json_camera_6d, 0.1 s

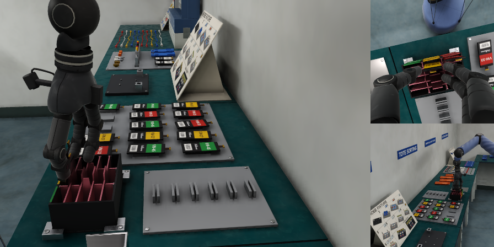R -207 67 670, -14 90 41, 18 -39 90, 48, tips 0 -36 176, 15 35 178, -15 34 178. Camera 416, 0 -92 -39
{"arm": {"position": [-0.207, 0.067, 0.670], "rotation": [-0.973, -0.199, 0.113, 0.184, -0.387, 0.904], "gripper": 0.048, "thumb": [0.000, -0.036, 0.176], "index": [0.015, 0.035, 0.178], "middle": [-0.015, 0.034, 0.178]}}

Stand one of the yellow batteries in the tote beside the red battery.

{"arm": {"position": [-0.205, 0.057, 0.667], "rotation": [-0.976, -0.190, 0.107, 0.176, -0.391, 0.903], "gripper": 0.049, "thumb": [0.000, -0.037, 0.176], "index": [0.015, 0.035, 0.178], "middle": [-0.015, 0.035, 0.178]}}
